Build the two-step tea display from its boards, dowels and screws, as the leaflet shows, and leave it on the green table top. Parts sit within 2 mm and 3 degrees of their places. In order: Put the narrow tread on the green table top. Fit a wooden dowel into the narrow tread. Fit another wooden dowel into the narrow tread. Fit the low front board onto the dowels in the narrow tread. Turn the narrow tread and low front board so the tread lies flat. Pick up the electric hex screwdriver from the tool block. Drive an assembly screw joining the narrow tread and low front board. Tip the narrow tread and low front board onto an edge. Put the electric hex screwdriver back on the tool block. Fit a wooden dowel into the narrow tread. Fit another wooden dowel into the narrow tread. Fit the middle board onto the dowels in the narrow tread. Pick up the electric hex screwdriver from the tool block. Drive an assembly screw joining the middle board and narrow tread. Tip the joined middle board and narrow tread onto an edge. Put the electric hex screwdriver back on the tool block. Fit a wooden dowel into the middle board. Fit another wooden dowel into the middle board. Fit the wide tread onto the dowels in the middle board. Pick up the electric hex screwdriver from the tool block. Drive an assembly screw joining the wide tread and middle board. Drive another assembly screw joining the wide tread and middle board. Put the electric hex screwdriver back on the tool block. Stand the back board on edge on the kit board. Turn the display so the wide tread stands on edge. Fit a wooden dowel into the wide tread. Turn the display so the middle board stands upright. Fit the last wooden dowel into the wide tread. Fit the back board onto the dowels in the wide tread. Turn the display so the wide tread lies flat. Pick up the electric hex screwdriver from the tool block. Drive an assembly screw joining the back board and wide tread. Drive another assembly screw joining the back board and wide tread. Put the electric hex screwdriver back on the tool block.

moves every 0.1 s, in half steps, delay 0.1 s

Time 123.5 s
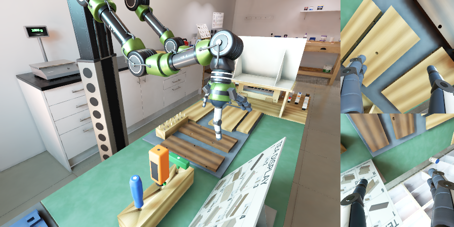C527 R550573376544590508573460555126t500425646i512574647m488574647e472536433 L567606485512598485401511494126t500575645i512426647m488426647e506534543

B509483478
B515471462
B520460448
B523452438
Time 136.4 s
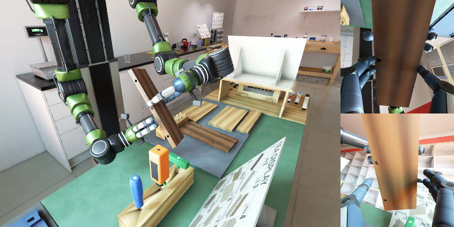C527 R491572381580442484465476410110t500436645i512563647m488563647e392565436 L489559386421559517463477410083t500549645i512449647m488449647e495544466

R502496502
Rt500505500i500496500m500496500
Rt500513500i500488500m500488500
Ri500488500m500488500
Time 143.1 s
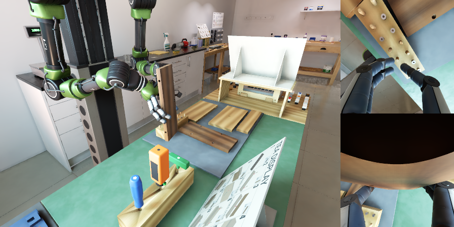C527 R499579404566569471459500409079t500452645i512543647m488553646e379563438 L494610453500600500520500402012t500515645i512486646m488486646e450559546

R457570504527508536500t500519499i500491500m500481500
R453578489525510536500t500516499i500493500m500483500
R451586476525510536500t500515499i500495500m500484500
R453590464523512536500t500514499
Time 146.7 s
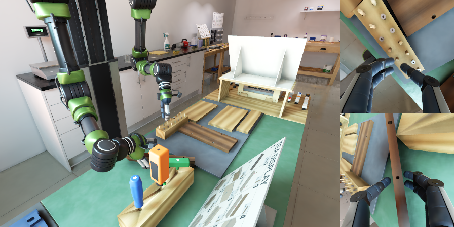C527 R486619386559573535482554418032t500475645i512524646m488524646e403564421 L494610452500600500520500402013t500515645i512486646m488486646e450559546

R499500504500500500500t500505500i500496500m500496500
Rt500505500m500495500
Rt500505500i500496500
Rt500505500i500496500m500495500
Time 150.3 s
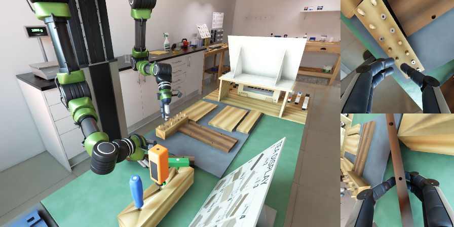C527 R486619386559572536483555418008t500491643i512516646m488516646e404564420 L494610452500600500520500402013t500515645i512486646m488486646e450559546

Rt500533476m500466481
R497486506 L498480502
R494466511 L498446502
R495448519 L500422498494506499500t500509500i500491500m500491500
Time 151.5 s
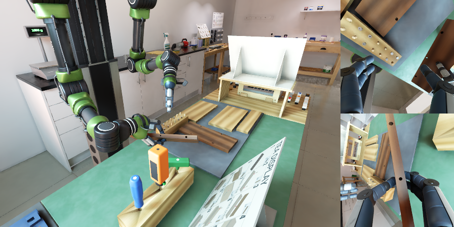C527 R492602402568561541479569431008t500491643i512516646m488516646e395565433 L500591442494595470496470405107t500563646i512439647m488438647e447561537

R514488530t500533477i500463478m500465480 L536496437465526501500
R504494513507504497500 L539496433467526501500
L541498427467526501500
L542500424467524501500
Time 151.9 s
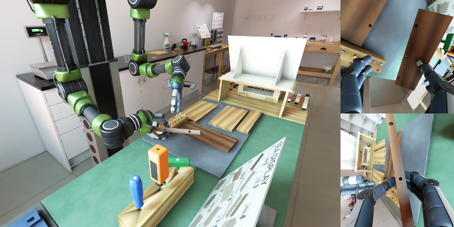C527 R495600407572556542478576439008t500491643i512516646m488516646e393565434 L505590431488588454484453413109t500564646i512438647m488437647e452563529

R498498500 L545500420467524501500
L536500435473520502500
L522498463484512502500
hold
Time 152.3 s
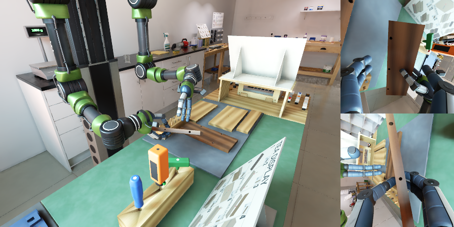C527 R495600407572555542477576439008t500491643i512516646m488516646e393565434 L513590416479578441472437427109t500564646i512438647m488437647e464565518

hold
hold
Rt500532478
hold
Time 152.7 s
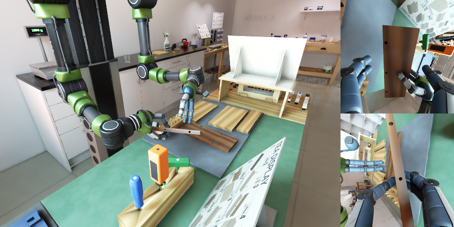C527 R495600407572555542478576439008t500491643i512516646m488516646e393565435 L514590415478576439471435430109t500564646i512438647m488437647e466565517

hold
hold
hold
hold
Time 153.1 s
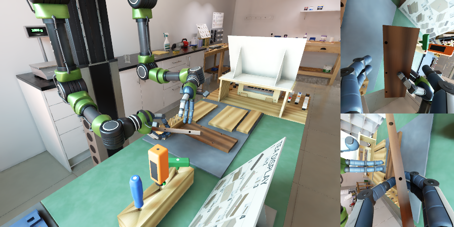C527 R495600407572555542477576439008t500491643i512516646m488516646e393565434 L514590415478576439471435430109t500564646i512438647m488437647e466565517

hold
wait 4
L487518478505494493500
L476538456510488487500
L471548449510488487500
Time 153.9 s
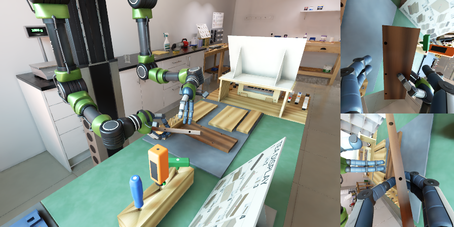C527 R495600407572555542477576439008t500491643i512516646m488516646e393565435 L513592413481578440471437428109t500564646i512438647m488437647e466565517

Rt500532480i500463477 L480546458505492491500
L490530476
L496514489
hold
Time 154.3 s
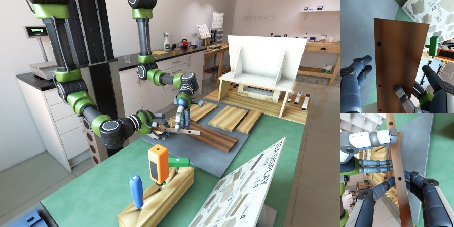C527 R495600407572555542477576439008t500491643i512515646m488516646e393565435 L510599406487581442471441424109t500564646i512438647m488437647e466565517

Lt500497500i500503500m500503500
Lt500489500i500511500m500511500
Lt500489500
Lt500489500i500511500m500511500
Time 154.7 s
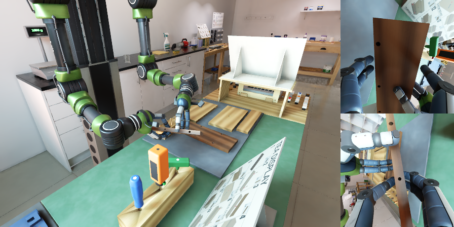C527 R495600407572555542478576439008t500491644i512515646m488516646e393565435 L510599405487581442471441424096t500557646i512444647m488444647e466565517

Lt500497500i500502500m500502500
Lt500481499i500514500m500514500
Lt500462494i500529498m500529498
Lt500451487i500540494m500539494
Lm500539494
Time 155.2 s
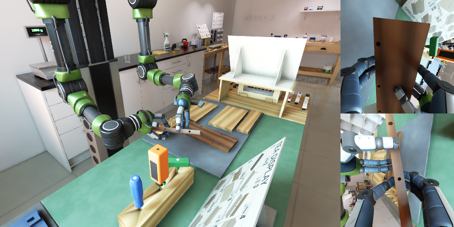C527 R495600407572555542478576439008t500490644i512515646m488516646e393565435 L510599405487581442471441424083t500549645i512449647m488449647e466565517

Lt500451485i500544491m500544492
hold
Lt500452486m500543492
Lt500453487i500542492m500542492
Lt500454488i500541493m500541493
hold
Lt500456489i500540494m500539494
hold
Lt500457489i500539493
Rt500526485i500471484m500473486
Rt500509496i500489496m500490496
Rt500499500i500501500m500501500
Rt500498500i500502500m500502500 Lt500457490i500538494m500537494
Rt500497500i500503500m500503500
Rt500496500i500503500m500503500
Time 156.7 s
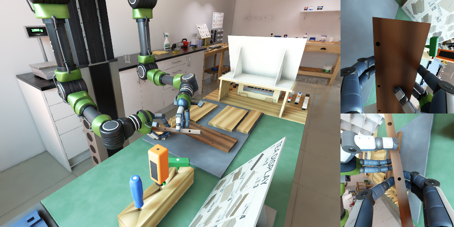C527 R495600407572555542478576439013t500488644i512517647m488518647e393565435 L510600405488581442471441424083t500549645i512449647m488449647e466565517

Rt500490501i500507500m500507500 Lt500458490i500537494
Rt500490501m500507500
Ri500504500m500504500
Ri500501500m500499500
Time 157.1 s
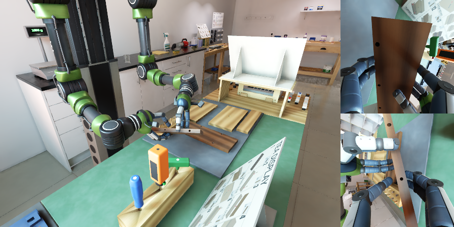C527 R495599407572555542478576439028t500479645i512523647m488525647e393565434 L510600405488581442471441424083t500549645i512449647m488449647e466565517

Rt500498500i500499500 Lt500459491m500536495
hold
Li500536495
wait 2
Li500537495
R494496499
R474480488
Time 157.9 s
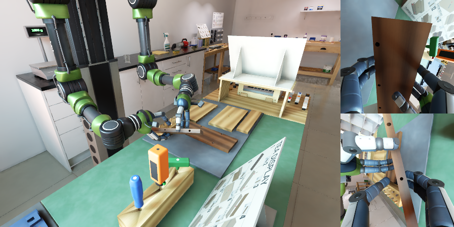C527 R495600407572555542478576439031t500475645i512523647m488524647e393565435 L510600405488581442471441424083t500549645i512449647m488449647e466565517

R453464475
R438452466
R433448463t500495500i500505500m500504500 L493496505
R426444468500504498500m500505500 L461496514506504499500
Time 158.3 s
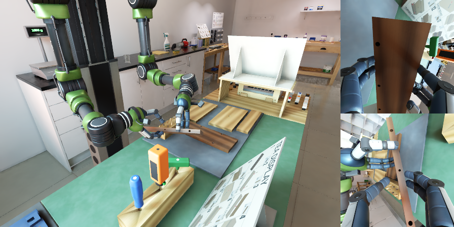C527 R487593402572555542478576439032t500475645i512524647m488525647e392565437 L510600405488580442471441425083t500549645i512449647m488449647e466565517

R424442470501510494500i500504500 L423496525514508498500
R421450464501520492500m500501500 L396496531521512497500
R425458450501528492500 L388502529523514497500
R447460435495530495500 L392512516527518496500
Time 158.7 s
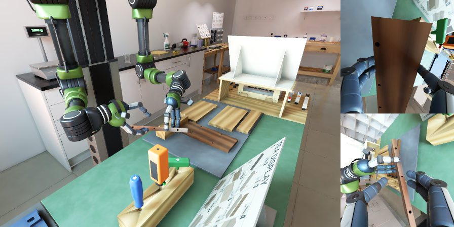C527 R473584395577552536475577441041t500471645i512528647m488529647e391564443 L497599410486586450466449421083t500549645i512449647m488449647e462565522

R474454421490528498500 L400524503529520494500
R490460409484528498500 L413534487531520493500
R494472406483526495500 L427542477534518491500
R496486435486520496500 L443546465532518487500
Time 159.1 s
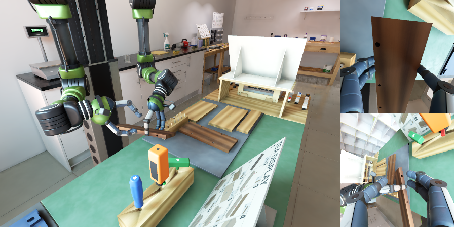C527 R468576378584552516466573441041t500470645i512528647m488528647e394564443 L478606409487595471453468418083t500549645i512449647m488449647e464565521

R497494469 L456552455532518487500
L481558440529518484500
R497498504498500500500 L503562430527516484500
L526562421523514485500
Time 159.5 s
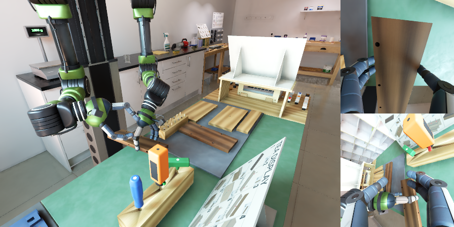C527 R468575374585552511464572441041t500470645i512528647m488528647e395564441 L473615401493599489443487419083t500549645i512449647m488449647e467565509

L536558423518510487500
L530536448511506492500
L516514478
hold
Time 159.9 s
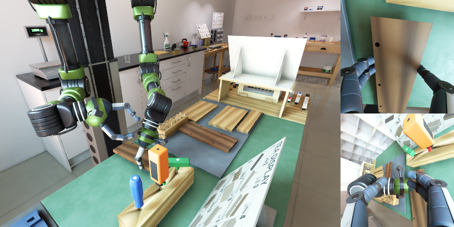C527 R468576374585552511464572440041t500470645i512528647m488528647e395564442 L478625389500600500438500422083t500549645i512449647m488449647e471560488

hold
hold
hold
hold
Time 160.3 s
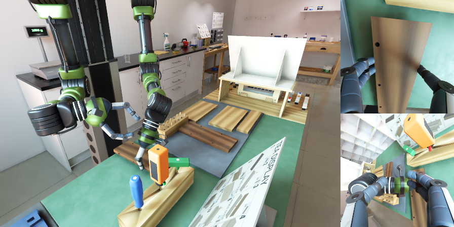C527 R468575374585552511464572440041t500470645i512528647m488528647e395564442 L479625389501600500438500422083t500549645i512449647m488449647e472560487

hold
hold
hold
hold
hold
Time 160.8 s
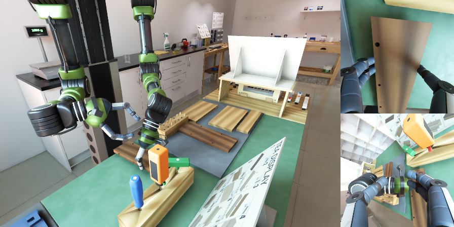C527 R468575374585552511464572440041t500470645i512528647m488528647e395564442 L479625389501600500438500422083t500549645i512449647m488449647e472560487

hold
R501500504
hold
hold
hold
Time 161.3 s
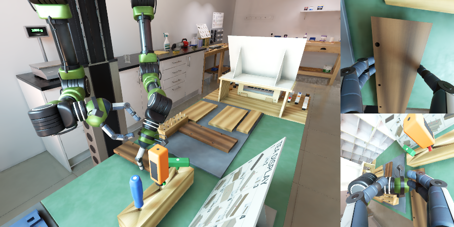C527 R468576374585552511464572440041t500470645i512528647m488528647e394564442 L479625389501600500438500422083t500549645i512449647m488449647e472560487

L500504502504500503500
L500512502507500505500
L500516502511498508500
L500516502509498505500
L497512504500500500500
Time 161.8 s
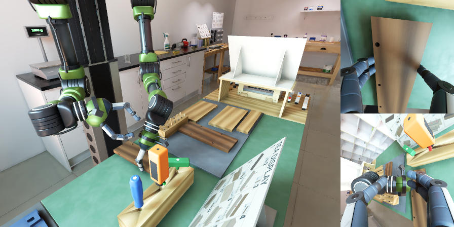C527 R468576374585552511464572440041t500470645i512528647m488528647e394564442 L479627389498600503438502421083t500549645i512449647m488449647e472559485

L497506504491502495500
L497502504489502494500
L499500504
hold
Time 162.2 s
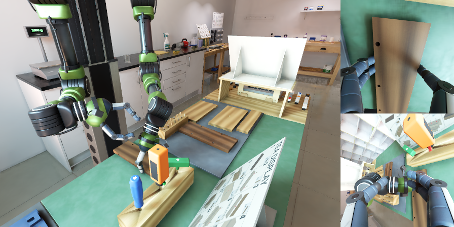C527 R468576374585552511464572440041t500470645i512528647m488528647e394564442 L478629389500600501438501422083t500549645i512449647m488449647e472560486

R500498502
hold
Lt500468495i500528497m500527497
Lt500489500i500510500m500509500
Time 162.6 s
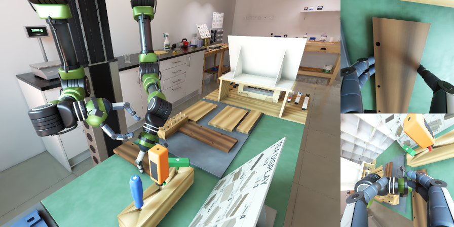C527 R468576374585552511464572440041t500470645i512528647m488528647e394564442 L478629389501600501438501422083t500549645i512449647m488449647e472560486

Lt500501500i500499500m500499500
Lt500502500i500498500m500498500
Lt500503500i500497500m500497500
Lt500503500i500496500m500496500
Lt500511500i500490500m500490500
Lt500509500i500489500m500489500
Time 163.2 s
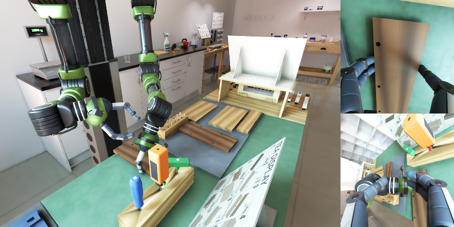C527 R468575374585552511464572440041t500470645i512528647m488528647e394564442 L478629389500600500438500422090t500553645i512446647m488446646e472560486

Li500493500m500490500
Lt500501501i500501500m500496500
Li500504500m500503500
Lt500499500i500504500m500506500
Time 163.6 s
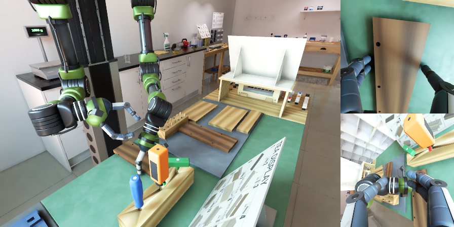C527 R468575374585552511464572440041t500470645i512528647m488528647e394564442 L478629389500600500438500422110t500562645i512436647m488434647e472560487

Lt500496501i500503501m500503501
L500498502t500481501i500513502m500512502
Lt500471500i500523501m500521502
Lt500480500i500518501m500517502
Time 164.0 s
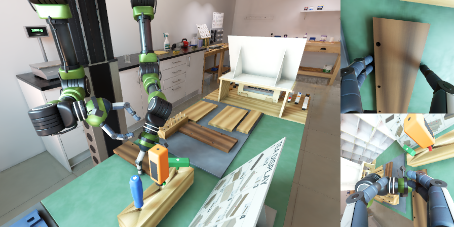C527 R468575374585552511464572440041t500470645i512528647m488528647e394564442 L478629389500600500438500422098t500556646i512441647m488439647e472560487

L499494504t500488499i500513500m500511500
L499464504498504498500t500496499i500507499m500505499
L501434506499510496500t500503499i500501499m500498499
L504434511500520488500t500504499i500500499m500495499
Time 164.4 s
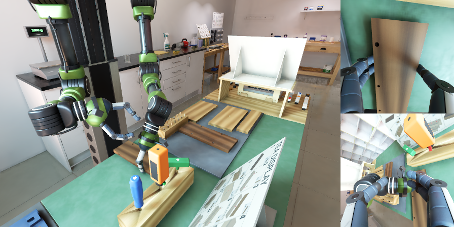C527 R468576374585552511464572440041t500470645i512528647m488528647e394564442 L479626389501600500437501423086t500550646i512447647m488446647e471560488

L507454517501528482500
L509478520499534478500t500509500i500495500m500496500
L509488518499538478500t500509500i500493500m500497500
L510490516499540480500
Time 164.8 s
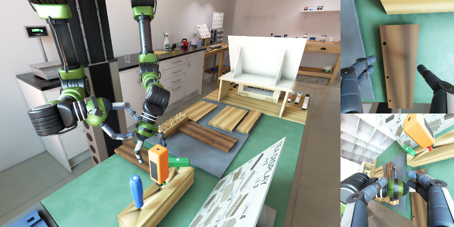C527 R468575374585552511464572440041t500470645i512528647m488528647e394564442 L480618392512599498425508435097t500556646i512444647m488441647e471561489

L508490513499540480500t500495500i500505500m500503500
L510488514499540482500t500495500i500505500
L510488512499540482500t500495500i500505500m500504500
L511488510499540482500t500496500i500504500m500504500
